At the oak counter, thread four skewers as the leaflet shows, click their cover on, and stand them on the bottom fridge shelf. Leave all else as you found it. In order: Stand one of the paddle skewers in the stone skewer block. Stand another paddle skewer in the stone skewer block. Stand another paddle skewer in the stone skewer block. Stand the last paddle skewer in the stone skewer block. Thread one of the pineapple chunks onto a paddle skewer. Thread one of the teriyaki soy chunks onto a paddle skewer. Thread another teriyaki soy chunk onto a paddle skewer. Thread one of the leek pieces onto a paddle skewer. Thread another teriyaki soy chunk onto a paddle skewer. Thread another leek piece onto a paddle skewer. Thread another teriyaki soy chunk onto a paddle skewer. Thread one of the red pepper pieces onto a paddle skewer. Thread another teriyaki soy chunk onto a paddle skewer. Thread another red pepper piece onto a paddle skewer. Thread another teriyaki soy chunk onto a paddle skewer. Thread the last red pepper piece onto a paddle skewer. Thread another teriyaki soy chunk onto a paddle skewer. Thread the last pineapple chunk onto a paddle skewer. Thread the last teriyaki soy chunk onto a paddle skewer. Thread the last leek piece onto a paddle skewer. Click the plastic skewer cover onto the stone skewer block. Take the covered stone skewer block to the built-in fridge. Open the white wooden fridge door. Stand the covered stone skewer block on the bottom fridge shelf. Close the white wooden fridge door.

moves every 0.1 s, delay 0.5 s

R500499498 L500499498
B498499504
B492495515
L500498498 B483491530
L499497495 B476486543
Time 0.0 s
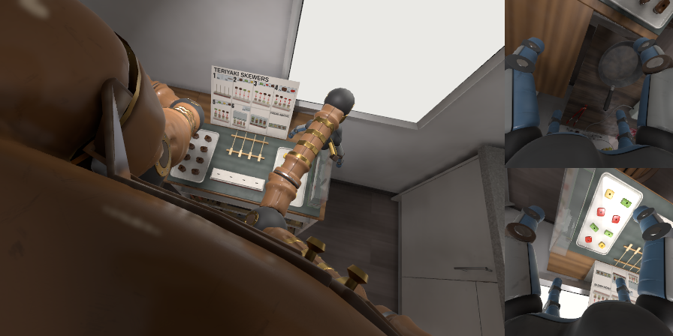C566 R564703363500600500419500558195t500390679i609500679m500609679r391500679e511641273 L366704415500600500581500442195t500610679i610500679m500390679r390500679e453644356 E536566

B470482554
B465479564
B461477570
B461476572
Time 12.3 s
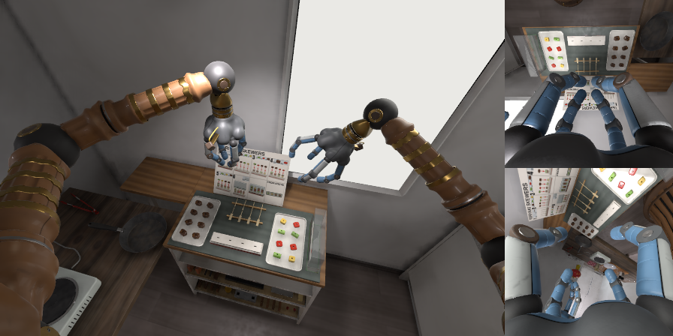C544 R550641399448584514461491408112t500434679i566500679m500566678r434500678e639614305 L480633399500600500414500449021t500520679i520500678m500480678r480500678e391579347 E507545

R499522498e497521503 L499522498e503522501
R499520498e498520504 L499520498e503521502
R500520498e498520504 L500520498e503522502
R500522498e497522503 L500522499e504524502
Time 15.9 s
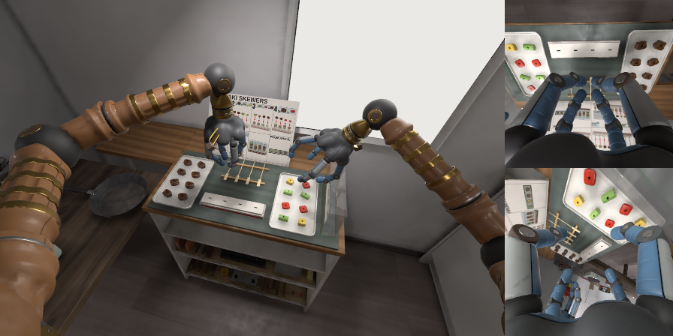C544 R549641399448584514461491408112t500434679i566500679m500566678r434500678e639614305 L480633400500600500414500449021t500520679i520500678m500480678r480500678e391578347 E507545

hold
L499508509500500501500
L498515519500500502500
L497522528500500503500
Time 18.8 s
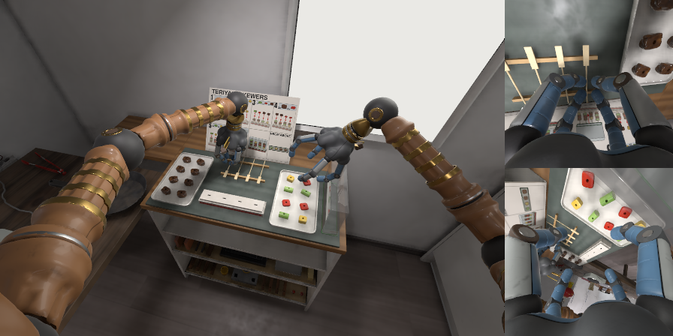C544 R549640399448584514461491408112t500434679i566500679m500566678r434500678e639615305 L475672441483599504416488448021t500520679i520500678m500480678r480500678e422589357 E507545

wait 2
L499499499
hold
L499500499
L499502499
L500504498
L500505498
L500505499
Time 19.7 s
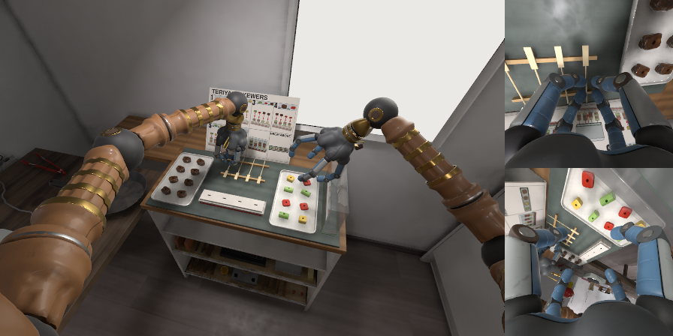C544 R549640399448584514461491408112t500434679i566500679m500566678r434500678e639615305 L475672441483599504416488448021t500520679i520500678m500480678r480500678e421589357 E507545

L500505499
L500505498
L499505498
L499505499
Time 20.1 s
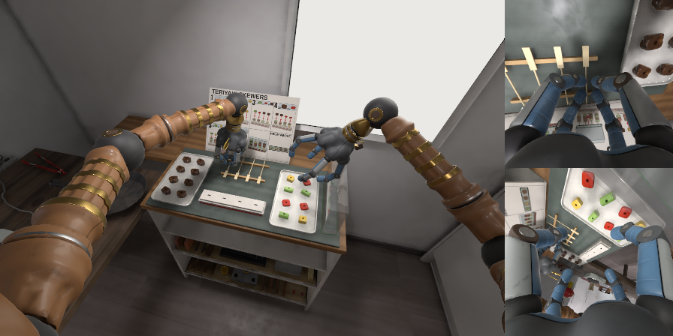C544 R549640399448584514461491408112t500434679i566500679m500566678r434500678e639615305 L475673441483599504416488448021t500520679i520500678m500480678r480500678e422590357 E507545

L499504499
L500504499
L499504499
L499505499
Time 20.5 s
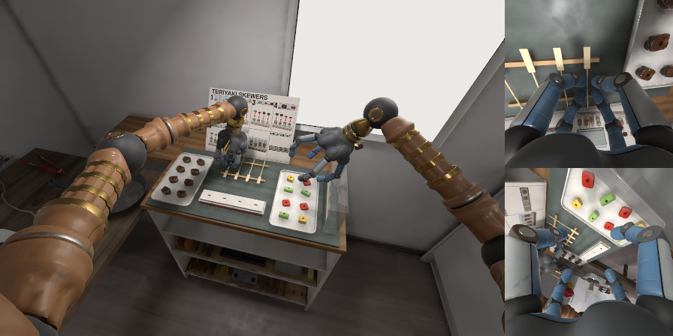C544 R549640399448584514461491408112t500434679i566500679m500566678r434500678e639615305 L475676441483599504416488448021t500520679i520500678m500480678r480500678e422591357 E507545

L499505499
L500505498
L499505498e506500501
L499505499
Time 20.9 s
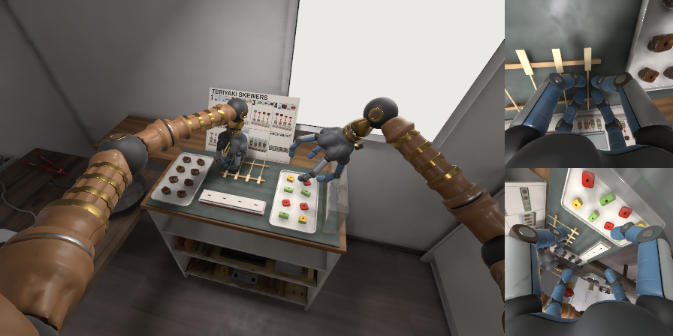C544 R549640399448584514461491408112t500434679i566500679m500566678r434500678e639615305 L475678441483599504416488448021t500520679i520500678m500480678r480500678e423592357 E507545

L499499499i501499501m501499501
hold
Li501499501m501498501
Lm500499501
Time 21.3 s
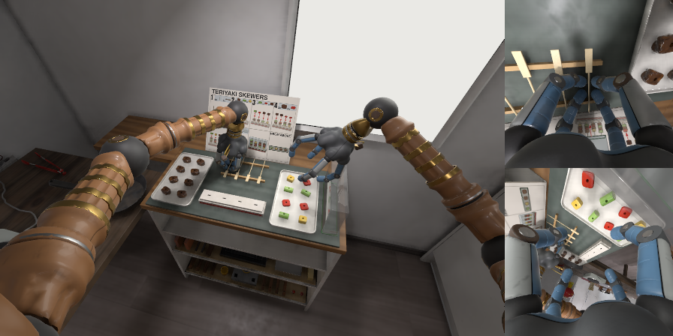C544 R549640399448584514461491408112t500434679i566500679m500566678r434500678e639615305 L475681441484599504416488448021t500520679i520501678m499480678r480500678e423594356 E507545

hold
Lm500499501
Lt500498500i498500500m500501500r501500500
L498500498t500496500i495500500m500505500r504500500
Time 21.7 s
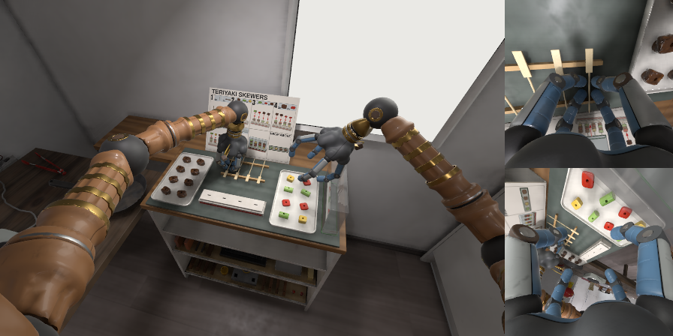C544 R549640399448584514461491408112t500434679i566500679m500566678r434500678e639615305 L475680441484599504416488448021t500520679i520500679m500480678r480500678e423593357 E507545

Lt500496500
Lt500496500i495500500m500505500r504500500
L499499499t500496500i495500500m500505500r505500500
Lt500496500i495500500m500505500
Lt500501500i499500500m500505500r505500500
L499497499t500498499i497500498m500503498r503499498
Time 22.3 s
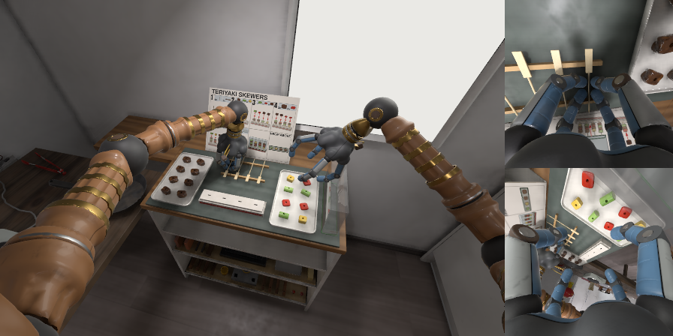C544 R549640399448584514461491408112t500434679i566500679m500566678r434500678e639615305 L475680441484599504416488448016t500518679i518500679m500482679r482500679e423593357 E507545

L499493499r502499498
L500488499
L500486499
L499487499i497501499m499502499
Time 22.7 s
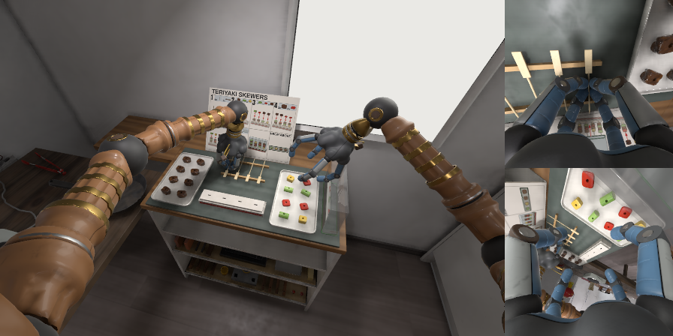C544 R549640399448584514461491408112t500434679i566500679m500566678r434500678e639615305 L475680441484599504416488448009t500515679i514500680m500487680r485501680e423593357 E507545

L499488498
L500491498
L500493499
hold
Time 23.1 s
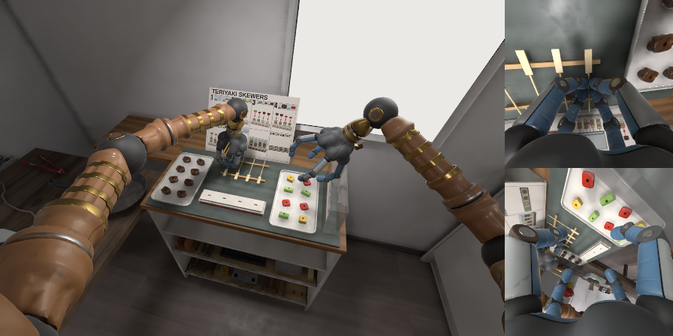C544 R549640399448584514461491408112t500434679i566500679m500566678r434500678e639615305 L475677441483599504416488448008t500514679i514499679m501487679r486501679e422592357 E507545

L499497499
hold
hold
hold
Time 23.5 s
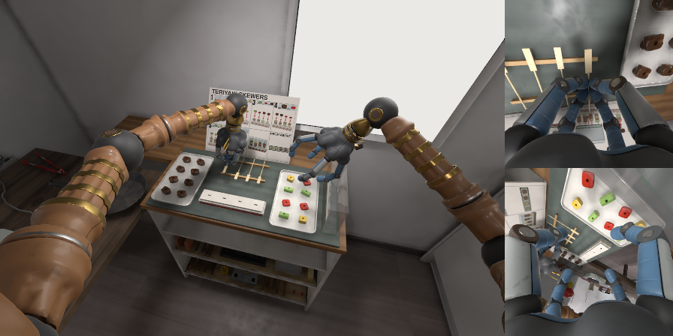C544 R549640399448584514461491408112t500434679i566500679m500566678r434500678e639615305 L475673441484599504416488448008t500514679i513499679m500487679r486501679e421590357 E507545

L499495497504500500500
L498489494508499500500
L496484490512499499500
L494482486514499498500
L492483482516499497500
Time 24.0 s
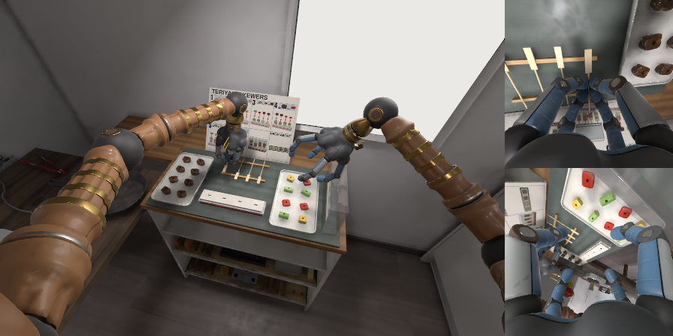C544 R549640399448584514461491408112t500434679i566500679m500566678r434500678e639615305 L475672441483599504416488448008t500514679i513499679m500487679r486501679e421589357 E507545

L490484479518499497500
L489485477519499497500e460502481
L489485477519499497500
L489485477518499497500
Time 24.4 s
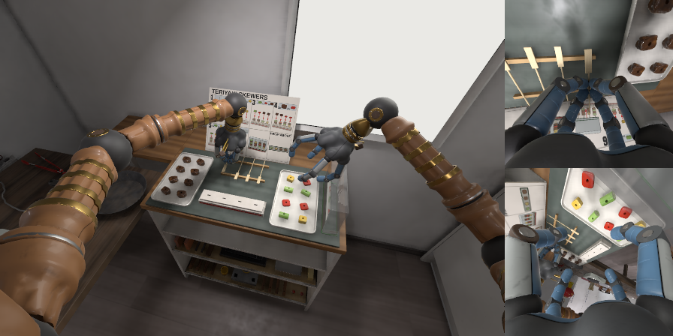C544 R549640399447584514461491408112t500434679i566500679m500566678r434500678e639615305 L474668439483598514416494446008t500514679i513499679m500487679r486501679e412588355 E507545

L490486476518498498500
L491488476518498498500
L491489475518499498500
L491489475519499498500e480513480
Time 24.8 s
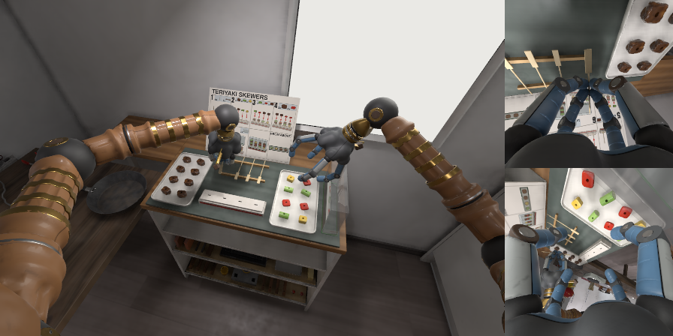C544 R549640399447584514461491408112t500434679i566500679m500566678r434500678e640615305 L471661432486591540417512445008t500514679i513500679m500487679r486501679e393589347 E507545

L492490475519498498500e484514482
L494492475518498498500e488517483
L494494477517498498500e491518484
L495494479516499499500
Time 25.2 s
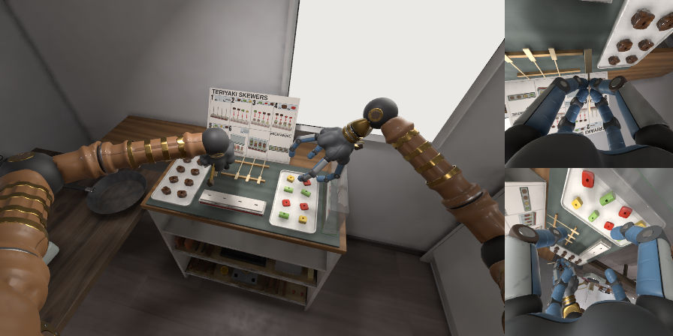C544 R549640399447584514461491408112t500434679i566500679m500566678r434500678e640615306 L467654423488576564419530450008t500514679i513500679m500487679r486501679e379593337 E507545

L495496480515499499500
L495499482514498499500
L495502484513498499500
L496505486511499499500
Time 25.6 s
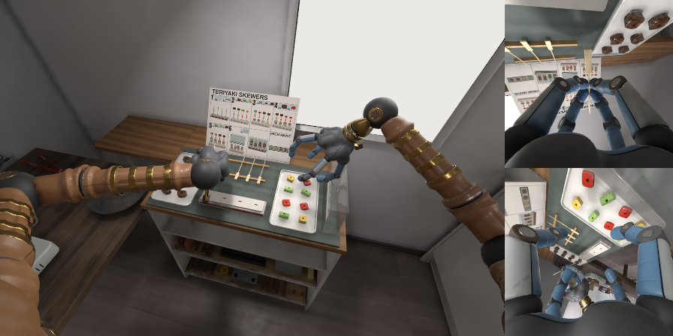C544 R550640400448584514461491408112t500434679i566500679m500566678r434500678e640615306 L464649413489556582421546459008t500514679i513500679m500487679r486501679e371599328 E507545

L497508488510499499500e501512494
L498509490509499499500
L498508491508499500500
L498509493505499500500
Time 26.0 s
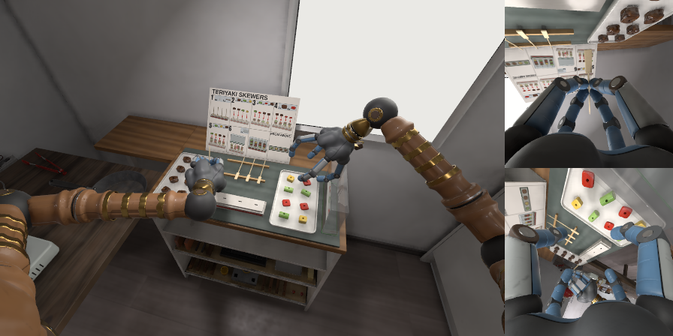C544 R550640400448584514461491408112t500434679i566500679m500566678r434500678e640615306 L462646404489537592423556469008t500514679i513500679m500487679r486501679e368606321 E507545

L499511495503500500500
L500511497
L500509499
L500506499
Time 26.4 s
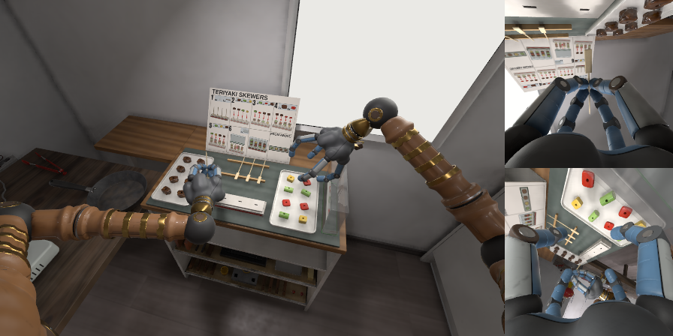C544 R550640400448584514461491408112t500434679i566500679m500566678r434500678e640615306 L461648399489522597425562477008t500514679i513500679m500487679r486501679e368611318 E507545

hold
L500500499
L500500499
hold
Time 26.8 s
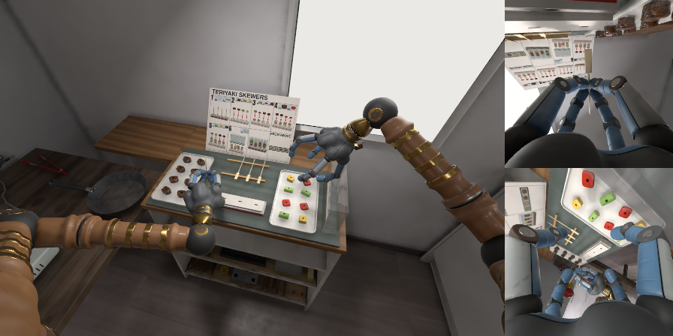C544 R550640400448584514461491408112t500434679i566500679m500566678r434500678e639615306 L460653397488517598425563480008t500514679i513500679m500487679r486501679e368615316 E507545

hold
hold
hold
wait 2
L501499500
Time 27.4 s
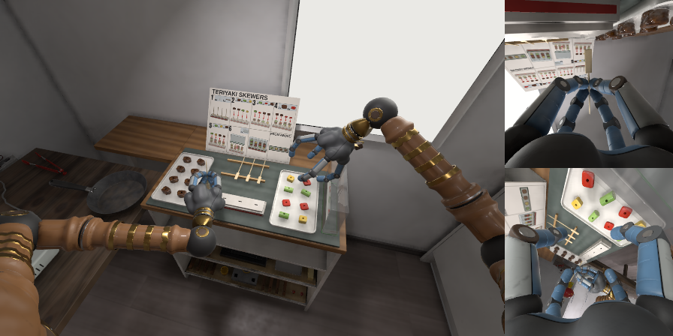C544 R550640400448584514461491408112t500434679i566500679m500566678r434500678e639615306 L460655397488517598425563480008t500514679i513500679m500487679r486501679e369616316 E507545

hold
L500499499
hold
L500500498
L500502497
L501504497
L501504497
L500503497
L500503497
L500504498
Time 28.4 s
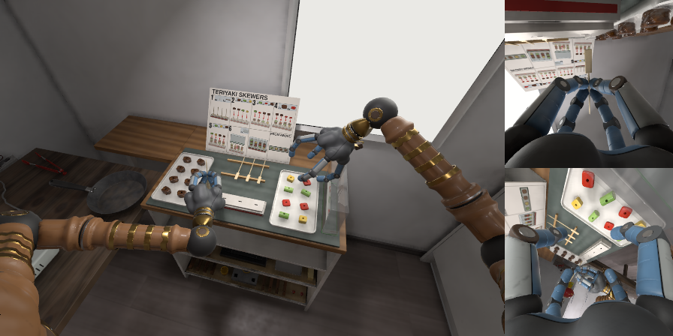C544 R550640400448584514461491408112t500434679i566500679m500566678r434500678e639615306 L460655397488517598425563480008t500514679i513500679m500487679r486501679e369616316 E507545

L500504498e503500503
L500504499
L500503499
L500503499
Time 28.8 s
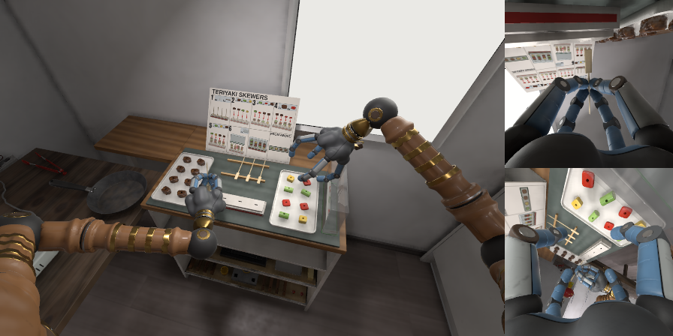C544 R549640400448584514461491408112t500434679i566500679m500566678r434500678e639615306 L460657397488517598425563480008t500514679i513500679m500487679r486501679e369617315 E507545

L500502499
L500502499
hold
L500501499
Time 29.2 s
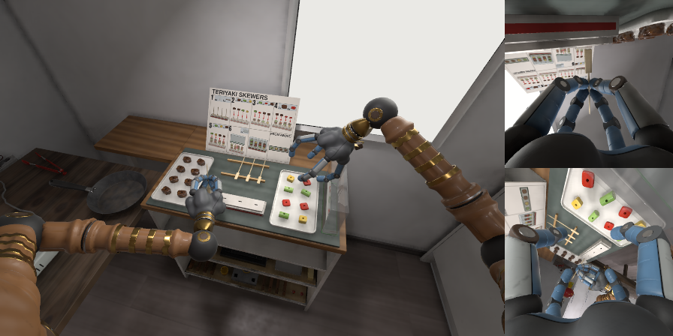C544 R550640400448584514461491408112t500434679i566500679m500566678r434500678e639615306 L460659396488517598425563480008t500514679i513500679m500487679r486501679e370617316 E507545

hold
hold
hold
L500495500499500500500
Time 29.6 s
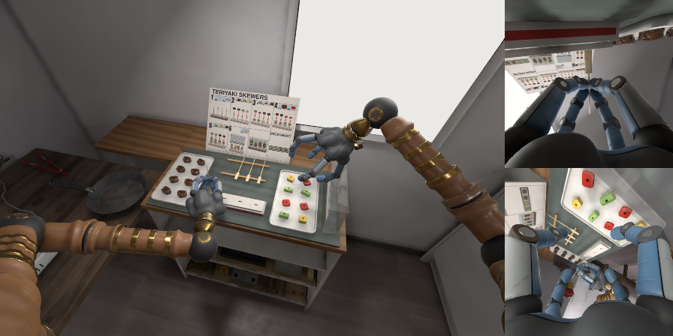C544 R550640400448584514461491408112t500434679i566500679m500566678r434500678e639615306 L460660396488517598425563480008t500514679i513499679m500487679r485501679e370618315 E507545

L500489500498500499500
L499485501497499499500
L499484501
L499486501498500500500
L500490501498500500500
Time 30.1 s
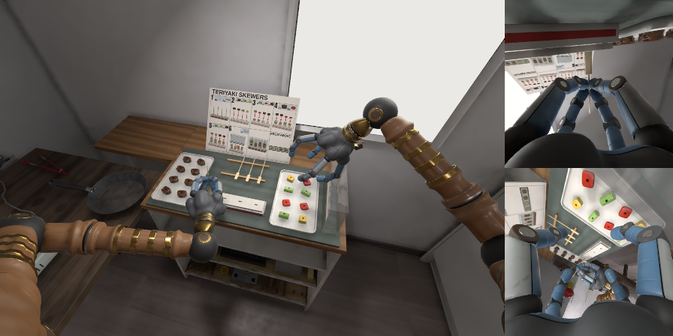C544 R549640400448584514461491408112t500434679i566500679m500566678r434500678e639615306 L460660396488517598425563480008t500514679i513499679m500487679r485501679e370618315 E507545

L500497500498500499500
L500504499
L499504499e502499502
L500502499
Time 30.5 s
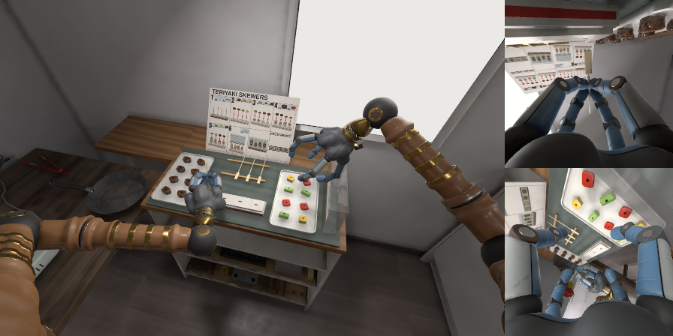C544 R549640400448584514461491408112t500434679i566500679m500566678r434500678e639615306 L460655397488520597425563477008t500514679i513499679m500487679r486501679e369616316 E507545

L500501499
hold
hold
hold
